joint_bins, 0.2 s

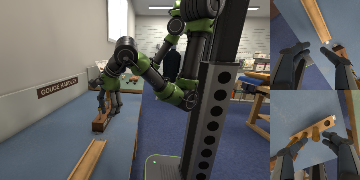R joints 20 22 89 41 -104 106, 588 -328 907, 0 0 -100, -39 -92 0, 39, tips 0 -28 145, 12 28 147, -12 27 146. L joints 33 -2 132 36 -104 128, 411 368 968, 5 8 -100, 83 -56 0, 27, tips 0 23 146, 12 -21 147, -12 -21 147. Torso joints 634. Base. Camera 272 802 1185, 8 -96 -28, -99 -10 4

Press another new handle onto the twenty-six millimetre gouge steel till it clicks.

128 127 123 127 133 123 61 128 129 128 128 126 128 128 127 128 128 128 128 128 128 128 55 128 128 128 128 128 128 128 128 128 128 128 128 128
